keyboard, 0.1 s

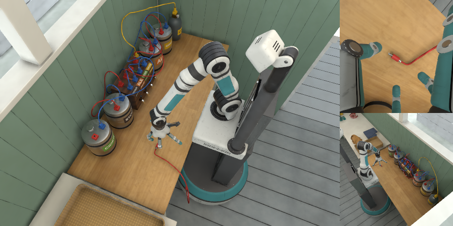R -50 1269 598, 4 100 2, -65 4 -76, 93, tips 0 -55 146, 112 -36 130, 32 44 146, -32 44 146, -113 -37 129. Base. Camera 1395, 0 86 51, 100 0 0

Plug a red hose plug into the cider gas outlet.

> a3 r2 w1 e8
